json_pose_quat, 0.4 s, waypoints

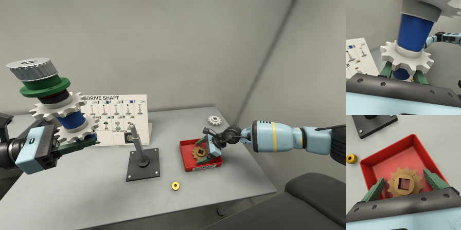R 485 -261 774, 25 55 -80, 92 -40 1, 104. L 469 141 1073, 24 -96 -16, -97 -24 0, 44. Base. Head -17 40. Camera 190 -25 1334, 73 -23 -64, -29 -96 0
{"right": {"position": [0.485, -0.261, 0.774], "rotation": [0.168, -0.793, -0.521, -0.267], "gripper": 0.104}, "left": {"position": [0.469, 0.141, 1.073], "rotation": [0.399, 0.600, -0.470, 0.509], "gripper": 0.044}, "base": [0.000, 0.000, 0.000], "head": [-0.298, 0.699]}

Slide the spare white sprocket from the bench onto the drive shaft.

{"right": {"position": [0.497, -0.274, 0.822], "rotation": [0.170, -0.792, -0.521, -0.269]}, "left": {"position": [0.468, 0.141, 1.075], "rotation": [0.396, 0.601, -0.469, 0.512], "gripper": 0.034}}
